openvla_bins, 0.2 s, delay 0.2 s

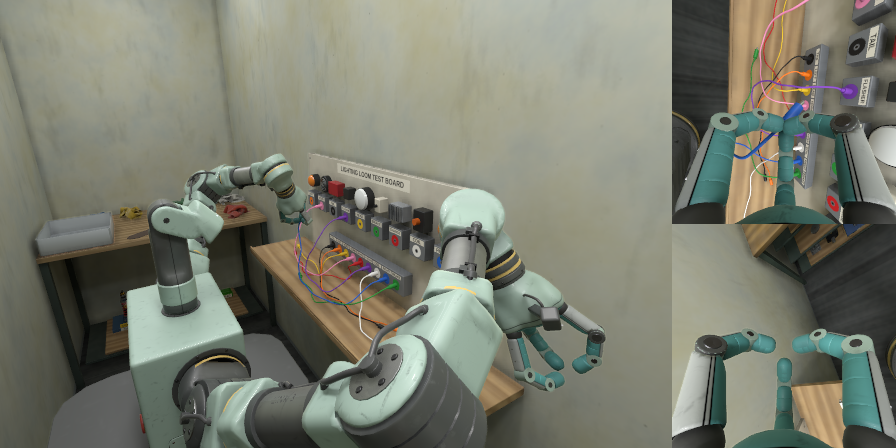R 307 199 497, 54 84 -4, -68 45 58, 22, tips 0 -19 133, 16 9 133, -16 10 132. L -110 -10 1203, 23 57 79, 24 -82 52, 1, tips 0 7 130, 8 -4 133, -9 -3 133. Base. Camera 640, -4 -95 -31

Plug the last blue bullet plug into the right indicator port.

128 128 128 128 128 128 39 128 128 128 128 128 128 128 128 128 152 135 103 129 146 135 0 128 129 129 130 127 130 126 127 130 128 128 128
